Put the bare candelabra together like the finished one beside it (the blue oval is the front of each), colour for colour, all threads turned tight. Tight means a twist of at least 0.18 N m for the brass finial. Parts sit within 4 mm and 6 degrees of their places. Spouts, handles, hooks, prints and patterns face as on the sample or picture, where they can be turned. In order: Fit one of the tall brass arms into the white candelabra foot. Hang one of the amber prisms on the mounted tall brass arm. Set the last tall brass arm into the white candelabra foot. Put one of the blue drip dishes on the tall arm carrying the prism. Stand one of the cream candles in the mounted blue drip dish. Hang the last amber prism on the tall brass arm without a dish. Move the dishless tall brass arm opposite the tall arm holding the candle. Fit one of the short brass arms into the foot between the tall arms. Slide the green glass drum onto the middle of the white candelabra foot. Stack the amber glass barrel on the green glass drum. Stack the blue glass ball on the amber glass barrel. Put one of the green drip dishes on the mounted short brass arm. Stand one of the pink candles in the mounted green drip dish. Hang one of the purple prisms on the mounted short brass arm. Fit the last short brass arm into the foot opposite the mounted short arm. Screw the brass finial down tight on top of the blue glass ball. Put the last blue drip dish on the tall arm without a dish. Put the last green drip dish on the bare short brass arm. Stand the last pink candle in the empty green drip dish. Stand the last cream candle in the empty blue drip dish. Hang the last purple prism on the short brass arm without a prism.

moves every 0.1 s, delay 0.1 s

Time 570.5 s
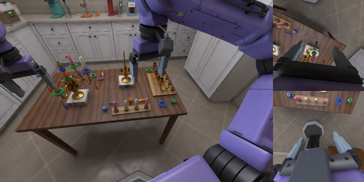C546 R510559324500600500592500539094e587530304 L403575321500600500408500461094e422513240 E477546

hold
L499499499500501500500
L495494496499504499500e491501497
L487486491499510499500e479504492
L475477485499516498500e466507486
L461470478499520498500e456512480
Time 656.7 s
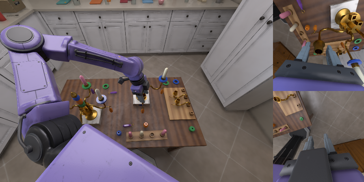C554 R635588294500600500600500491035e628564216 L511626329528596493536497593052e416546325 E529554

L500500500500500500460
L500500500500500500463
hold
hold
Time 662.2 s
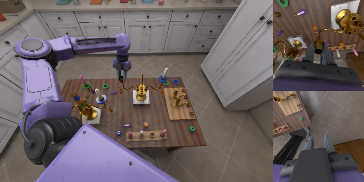C554 R635588294500600500600500491035e629564216 L476625361490596473594500466027e415556328 E529554

L500500500
hold
L500501500500500501514
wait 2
L500500500500500500500
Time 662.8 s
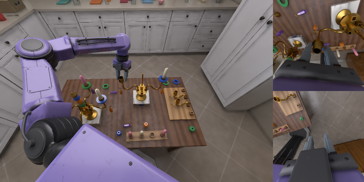C554 R635588294500600500600500491035e629564216 L476625361490596473594501466041e415556328 E529554

L500499500
L500487500
L500473499
L502464496500495500500
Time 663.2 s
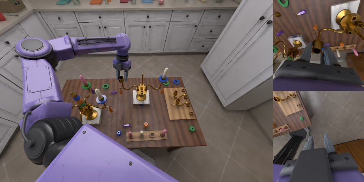C554 R635588294500600500600500491035e629564216 L476625361490596473594500466041e415556328 E529554

L504463489500489500500
L511469477500480501500
L518476464500471501500
L527484456499465501500e490492491
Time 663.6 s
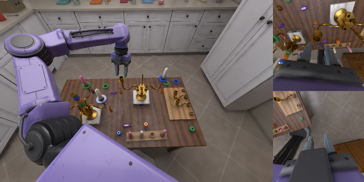C554 R635588294500600500600500491035e628564216 L477613358493596472597501476041e413551325 E529554

L533490453499462501510
L539495456499461500500
L543499459499461500500
L546501464499461500500
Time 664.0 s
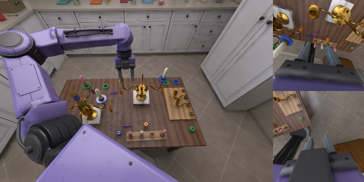C554 R635588294500600500600500491035e629564216 L488609343504596472598502518051e411548322 E529554

L548503468499461500500
L551504474499460500500e523483504
L552506479499460500500
L553508485499461499500
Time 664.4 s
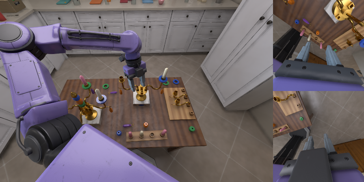C554 R635588294500600500600500491035e629564216 L504609332515596475580503560051e416542323 E529554

L554509489499461499500
L555510494500461499500
L555511499500461499500e551476499
L554513505500461499500e555479497
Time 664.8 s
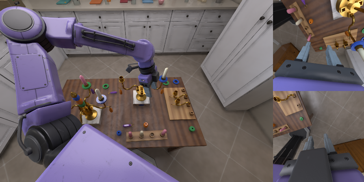C554 R635588294500600500600500491035e629564216 L522612328524596484545504589051e429534324 E529554

L554515509500460499500
L553518514500460498500
L552519519500461498500
L551521524500461498500
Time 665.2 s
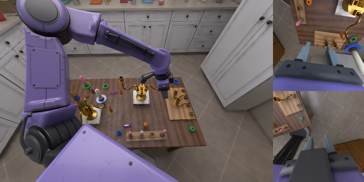C554 R635588294500600500600500491035e629564216 L540617330529596497500504600051e449527322 E529554

L549523529500461498500
L547527534500461499500
L545530538501461499500e564522486
L541534543501461499500
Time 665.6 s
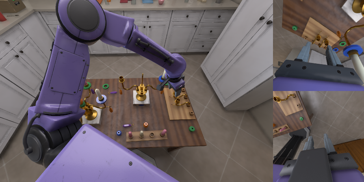C554 R635588294500600500600500491035e628564216 L556625339528595509455505589051e471527317 E529554

L537539547501461498500
L532545547501462498500
L526551546501465498500
L519549535502472499500
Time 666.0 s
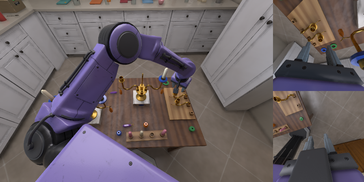C554 R635588294500600500600500491035e628564216 L568637355522595521420505560051e491540314 E529554

L512544523502479499500e522552499
L506529511502488499500
L502516505501494499500
hold
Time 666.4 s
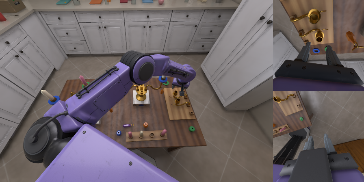C554 R635588294500600500600500491035e628564216 L573652364515595527407505535051e500558314 E529554

hold
hold
L501510500500501500500
L501519500500501499500
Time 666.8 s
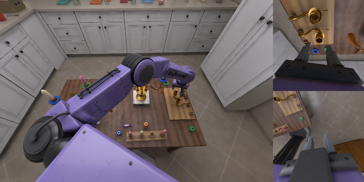C554 R635588294500600500600500491035e628564216 L573653365515595528406505534051e501560314 E529554

L501526500
L502525500
L502523499e501521502
L501518500e499518503
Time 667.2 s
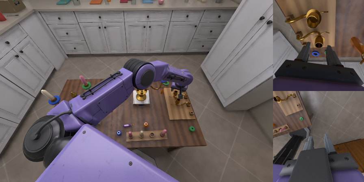C554 R635588294500600500600500491035e628564216 L574660365516595528406506534051e502565314 E529554

L500512500
hold
hold
hold
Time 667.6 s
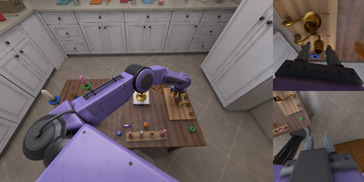C554 R635589294500600500600500491035e628564216 L574666365516595528406506535051e502571315 E529554

L500500500500500500460
L500500500500500500460
L500500500500500500460
L500500500500500500490
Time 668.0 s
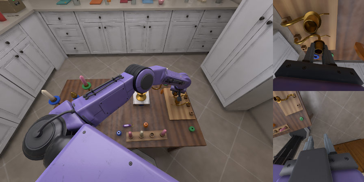C554 R635589294500600500600500491035e628564216 L574666365516595528406506535027e502571315 E529554

L500500500500500500490
L500500500500500500490
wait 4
L499488500
L498475500500501500500
L498458500
L497446499500502500500
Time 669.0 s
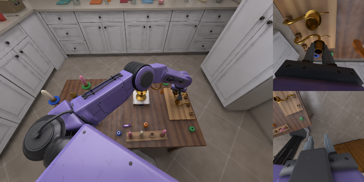C554 R635589294500600500600500491035e628564216 L573661365516595528407506535027e501568315 E529554

L496434500500505500500
L495425502500507500500e478451503
L494420504500509500500e473454504
L491418505500510500500
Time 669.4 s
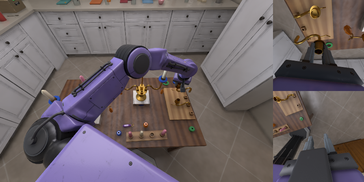C554 R635589294500600500600500491035e628564216 L572639365518595527409506540027e497552315 E529554

L488418507500512500500
L485419508500514501500
L482420511500515501500
L478421513500517501500
